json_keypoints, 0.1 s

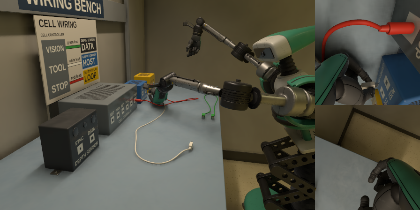R 642 -449 218, 32 67 -67, -1 -71 -71, 16, tips 17 25 107, 17 69 108, 7 44 74, -10 40 66, -21 39 59. L 782 -7 50, 62 -78 -2, 7 2 100, 0, tips 14 -37 124, 16 -58 125, 7 -45 64, -10 -43 57, -22 -41 51. Base. Camera 471 1158 370, 22 -93 -30, -97 -23 0
{"right": {"points": [604.0, -528.7, 298.9, 642.5, -435.6, 231.1, 642.1, -461.4, 205.3], "thumb": [17.3, 24.9, 106.8], "index": [17.3, 69.0, 108.3], "middle": [6.6, 43.8, 74.2], "ring": [-10.0, 40.1, 65.7], "little": [-21.2, 38.9, 59.4]}, "left": {"points": [707.4, 86.6, 52.8, 782.9, -6.9, 59.8, 781.6, -7.4, 39.9], "thumb": [14.4, -37.4, 123.8], "index": [15.8, -58.2, 125.3], "middle": [6.8, -44.5, 63.6], "ring": [-9.9, -42.8, 56.9], "little": [-21.8, -41.1, 51.4]}, "base": [0.0, 0.0, 0.000]}

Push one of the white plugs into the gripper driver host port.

{"right": {"points": [603.7, -528.6, 299.2, 642.2, -435.4, 231.6, 641.8, -461.6, 205.4], "thumb": [17.3, 25.1, 106.3], "index": [17.2, 68.4, 108.0], "middle": [6.6, 43.8, 73.6], "ring": [-10.1, 39.6, 65.0], "little": [-20.9, 38.7, 59.4]}, "left": {"points": [707.9, 84.3, 54.0, 785.9, -7.3, 60.1, 784.4, -7.6, 40.2], "thumb": [15.6, -43.4, 121.9], "index": [16.5, -52.0, 123.3], "middle": [6.7, -44.6, 63.9], "ring": [-10.6, -42.5, 56.2], "little": [-21.6, -41.0, 51.2]}}
